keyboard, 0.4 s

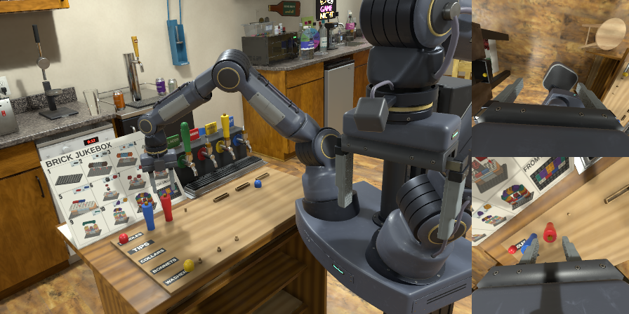R -283 538 1105, 0 100 0, 97 0 24, 47. L 167 246 395, 0 100 0, -73 0 69, 110. Base. Camera 674, -3 38 93, 100 8 0

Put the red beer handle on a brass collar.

R> a1 f13
